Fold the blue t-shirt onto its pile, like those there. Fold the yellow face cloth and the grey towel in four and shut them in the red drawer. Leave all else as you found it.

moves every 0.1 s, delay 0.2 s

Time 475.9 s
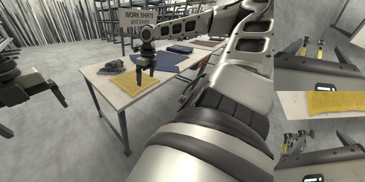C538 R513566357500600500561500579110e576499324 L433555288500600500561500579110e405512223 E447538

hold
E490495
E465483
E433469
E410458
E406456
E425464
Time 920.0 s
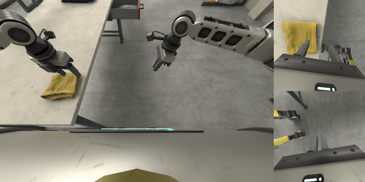C562 R526593332473596500500500600010e602539293 L423587316499600510598503482063e374524257 E500562

R514499501500501503500 L489502490501518503500
R514499500500501503495 L489502490501519503500
R514499500500500503500 L488502491501519503500
R512499501 L489502490501518503503
R508500501500500501500 L489503490501518503500
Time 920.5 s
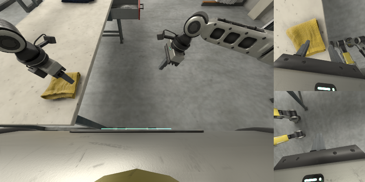C562 R533592332467595500501500600000e609539287 L417588311498599512586508449063e372525248 E500562

L489503490500519503500
L489502491500519503500
L490502492501518502500
L491502492501518502500
L492502492501519503500
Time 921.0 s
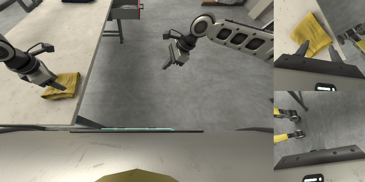C562 R536592333466594500501500600000e610539286 L411589306497599515563513424066e371526238 E500562

L492502493501519503500
L493502494501518503500
L494501495501518503500e502503488
Re501496500 L496501496500519503500e500504491
L497501497500519503500
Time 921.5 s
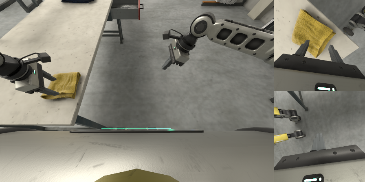C562 R536592333466594500501500600000e610539286 L407590302498598518533517407066e371526231 E500562

L498500498501517502500
L499501499501511501500
L500500500500504501500
hold
hold
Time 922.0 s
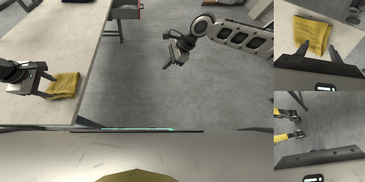C562 R536592333466594500501500600000e610538286 L406591301499598519506519402066e371527228 E500562

hold
L500505500
L501510500
L501513500
L501513500
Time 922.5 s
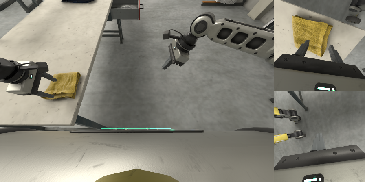C562 R536592333466594500501500600000e610538286 L406592301498598519506519402066e371527229 E500562

L500513500
L500513500
L500513500
L501511501
L501507500
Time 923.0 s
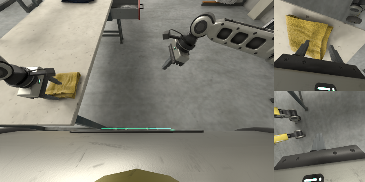C562 R536592333466594500501500600000e610538286 L406599301498598519506519402066e371526231 E500562

hold
hold
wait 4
L499499501
hold
L500500500
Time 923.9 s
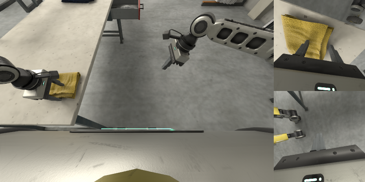C562 R536592333466594500501500600000e610538286 L406601301499598519506519402066e371526232 E500562

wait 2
L500501500
L500502501
L500502501
L500502500
hold
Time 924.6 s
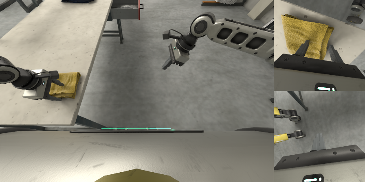C562 R536592333466594500501500600000e610538286 L406602301499598519506519402066e371526232 E500562

L500501500
L500501501
L500502501
hold
L500501500500500499497
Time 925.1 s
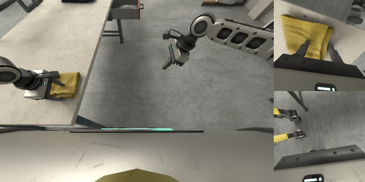C562 R536592333466594500501500600000e610538286 L406602301499598519506519402066e371526233 E500562

L500501501501500499500
L500501502
L500501502501500500500
L500501502501500500494
L499502502
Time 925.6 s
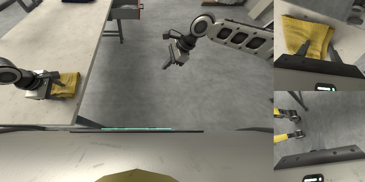C562 R536592333466594500501500600000e610538286 L406603302499598520506520402063e371526233 E500562

L499501502501500500500
L500501502
L501501501501500500496
L500502501502500500500
L500502502
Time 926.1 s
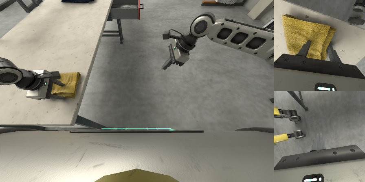C562 R536592333466594500501500600000e610538286 L406604303499598521506521402053e371526233 E500562

L500502502501499500500
L500501502501500500494
L500501502502500500500
L500501502502500500500
hold
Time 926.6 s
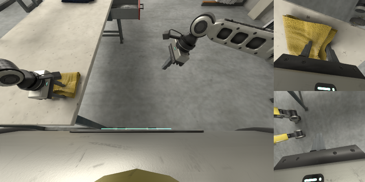C562 R536592333466594500501500600000e610538286 L406604304499597524507524403048e371526233 E500562

L500502501501500501496
L499502502502500501500
L500501503503500500497
L499501502502500500490
L499502501501500500497
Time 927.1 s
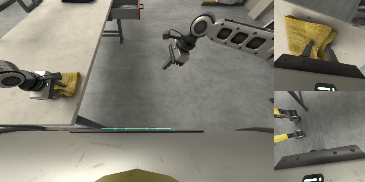C562 R536592333466594500501500600000e610538286 L406605305499596527507527404041e371526233 E500562

L500502501501500500500
L499502502503500500500
L499502502
L499502501501500500495
L499502502502500500500
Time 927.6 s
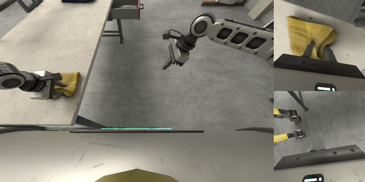C562 R536592333466594500501500600000e610538286 L406605306499595531506531405038e371526232 E500562

L499502503504499500500
hold
L500502502502500500495
L500502503504500501500
L500501502506500501500
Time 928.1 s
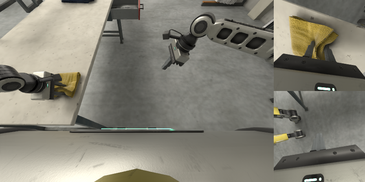C562 R536592333466594500501500600000e610538286 L406605307498594535507535407029e371526231 E500562

L499502502
L499502502502500499494
L499502503504500500500
L499502502506500500500
L500502502504500500500
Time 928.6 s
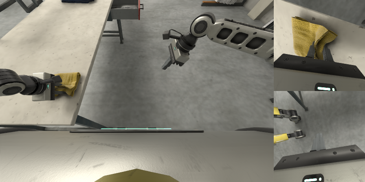C562 R536592333466594500501500600000e610538286 L406605307498591542507542410024e371526229 E500562

L499502502501500500495
hold
L499501502
hold
L500501502500500500490
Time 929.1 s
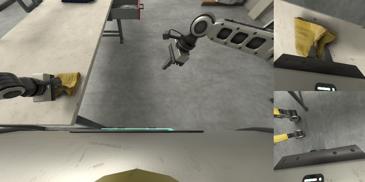C562 R536592333466594500501500600000e610538286 L406604308498589545506545411020e371526228 E500562

L500501503500500500490
L500501503500500500492
L499501503500500500492
L499501501500500500493
L500502501500500500493
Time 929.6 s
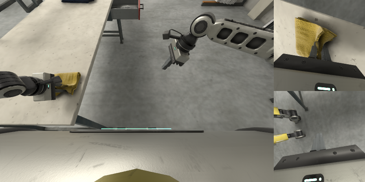C562 R536592333466594500501500600000e610538286 L406604309498589545506546411014e371526229 E500562

L500502501500500500493
hold
hold
L499498501498499500500
L499493502497500500500
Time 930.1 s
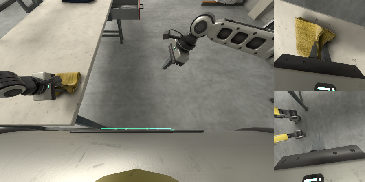C562 R536592333466594500501500600000e610538286 L406604309498589546506546411014e371526229 E500562

L500491502497500500500
L500490502497500499500
L500489502497500499500
L500489503
L501489502498500500500
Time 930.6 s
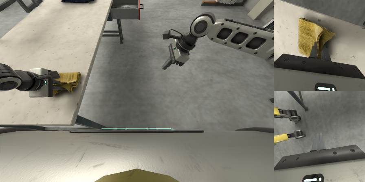C562 R536592333466594500501500600000e610538286 L406600310499591541506541409013e371526229 E500562

L501489502497500499500
L500490502497500499500
L500490502497500500500
L500490502497500500500
L500490502497500499500
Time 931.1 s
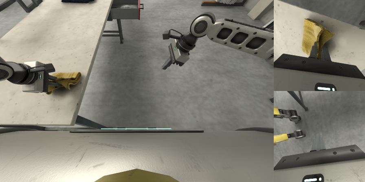C562 R536592333466594500501500600000e610538286 L406594311499593537507537407013e371526230 E500562

L500494501
L501497500499500500500
hold
L500500500
hold
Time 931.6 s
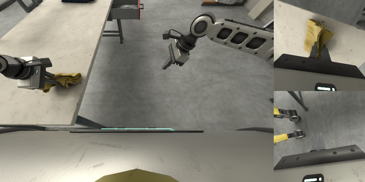C562 R536592333466594500501500600000e610538286 L406591312500594534507534406013e371526232 E500562

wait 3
L500492502499500500500
L501484505498500500500
L502481507498500500500
L502482507498500500500
L503482508498500500500
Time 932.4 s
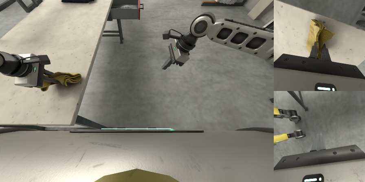C562 R536592333466594500501500600000e610538286 L406587313500595533507532406013e371526233 E500562

L504483508498500500500
L504485508498500500500
L504487509498500500500
L504491510498500500500
L505494510498500500500
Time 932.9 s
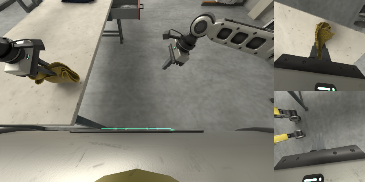C562 R536592333466594500501500600000e610538286 L408578317500596529507529405013e371525240 E500562

L506497510
L507498511
L508499512
L510499513499501500500
L512499513
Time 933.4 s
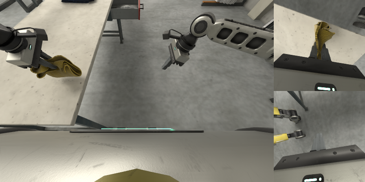C562 R536592333466594500501500600000e610538286 L411575323500596527506527404013e372524248 E500562

L514499514
L516499514e507494521
L518499515
L520499516500501500500
L521500516499501500500
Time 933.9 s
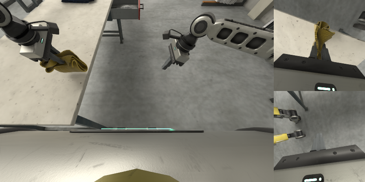C562 R536592333466594500501500600000e610538286 L418575330500596527506527404013e375522260 E500562

L522500516
L523499517
L525499518
L527499519
L528500519499501500500
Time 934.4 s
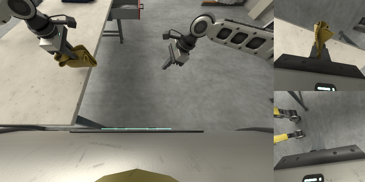C562 R536592333466594500501500600000e610538286 L430575339500597526505526404013e382521274 E500562

L529500519
L530499520
L531499520e526495527
L533500521500501500500
L534500522
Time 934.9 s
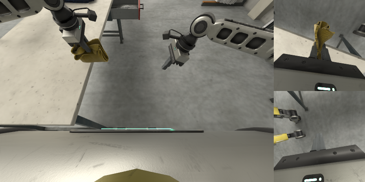C562 R536592333466594500501500600000e610538286 L445575350500597525504525403013e393520289 E500562

L535500522
L533500520
L521499513
L507499505
hold
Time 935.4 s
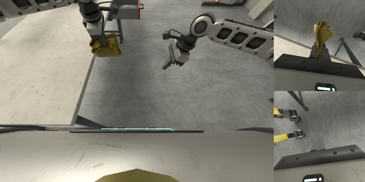C562 R536592333466594500501500600000e610538286 L463575361500597525503525403013e409520300 E500562

L499500499499501500500
hold
L500500500
hold
hold
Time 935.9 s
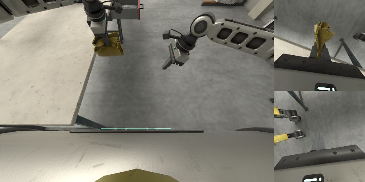C562 R536592333466594500501500600000e610538286 L463575361500597524503524403013e409520300 E500562

B503500500
B507500500
B511500500
B516500500
B520500500
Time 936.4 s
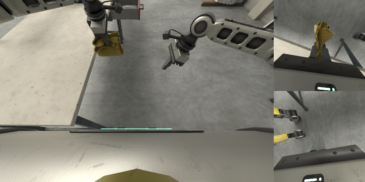C562 R536592333466594500501500600000e610538287 L463575361500597524503524403013e409520301 E500562

B525500500
B529500500
B533500500
B537500500
B541500500
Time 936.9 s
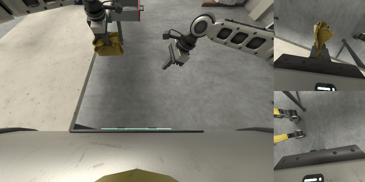C562 R536592333466594500501500600000e610538288 L463575361500597524503524403013e409520302 E500562

B545500500
B548500500
B552500500
B555500500
B558500500
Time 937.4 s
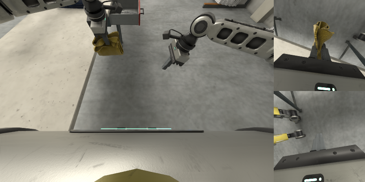C562 R536592333466594500501500600000e610538289 L463575361500597524503524403013e409520303 E500562

B561500500
B564500500
B566500500
B568500500
B570500500
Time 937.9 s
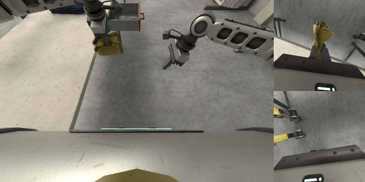C562 R536592333466594500501500600000e610538290 L463575361500597524503524403013e409520304 E500562

B572500499
B574500499
B575500500
B576500500
B576500500
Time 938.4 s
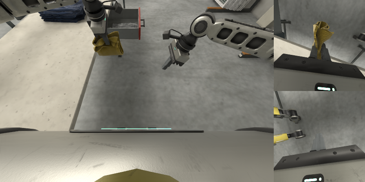C562 R536592333466594500501500600000e610538290 L463575361500597524503524403013e409520304 E500562

B576500500
B577500500
B577500500
B577500500
B576500500
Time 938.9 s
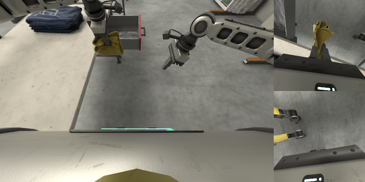C562 R536592333466594500501500600000e610538290 L463575361500597524503524403013e409520305 E500562

B575500500
B573500500
B572500500
B570500500
B569500500
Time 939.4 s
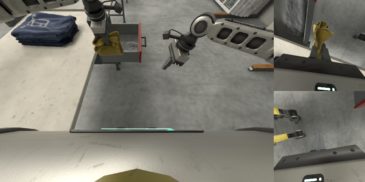C562 R536592333466594500501500600000e610538290 L463575361500597524503524403013e409520304 E500562

B566500500
B564500500
B561500500
B559500500
B556500500
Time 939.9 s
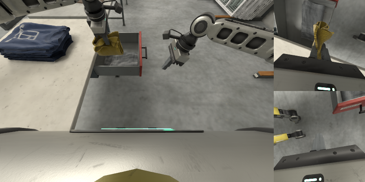C562 R536592333466594500501500600000e610538289 L463575361500597524503524403013e409520304 E500562

B552500500
B548500499
B545500499
B542500500
B538500501
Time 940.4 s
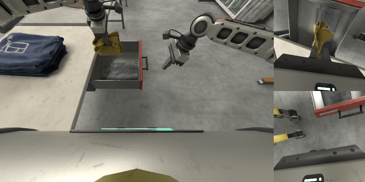C562 R536592333466594500501500600000e610538288 L463575361500597524503524403013e409520303 E500562

B533500500
B529500500
B525500500
B521500500
B516500500
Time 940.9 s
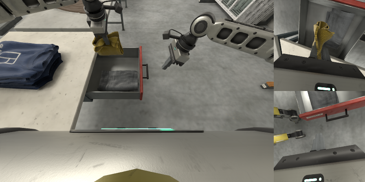C562 R536592333466594500501500600000e610538287 L463575361500597524503524403013e409520302 E500562

B512500500
B508500500
hold
hold
hold
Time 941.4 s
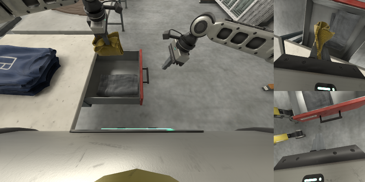C562 R536592333466594500501500600000e610538286 L463575361500597524503524403013e409520300 E500562

hold
hold
hold
L502503508
L504507517
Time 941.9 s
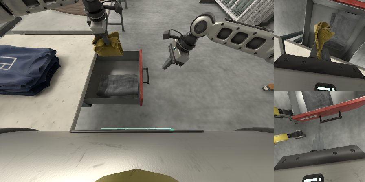C562 R536592333466594500501500600000e610538286 L463575361500597524503524403013e409520300 E500562

L505509521500501500500
L504509520
L504510519501501501500
L504511518
L504511517
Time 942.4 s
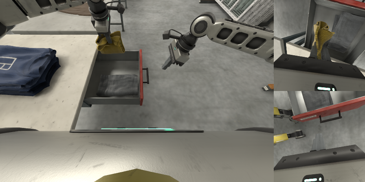C562 R536592333466594500501500600000e610538286 L465578370501597524502524403013e417523304 E500562

L503511516
L503512514501501500500
L502513513
L502513512
L502513510500501500500
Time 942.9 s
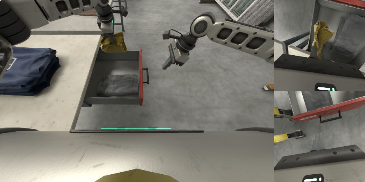C562 R536592333466594500501500600000e610538286 L467585379500597525501525403013e425527307 E500562

L501514508
L501514506
L501516505
L501517505501501501500
L499519504
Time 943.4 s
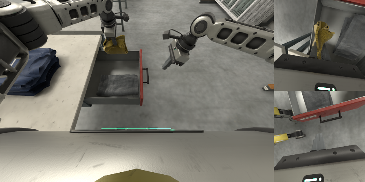C562 R536592333466594500501500600000e610538286 L468592383500597525500525403013e431531308 E500562

L500520503502500500500
L500522503
L500523503e508509499
L500522503
L500522502501501500500
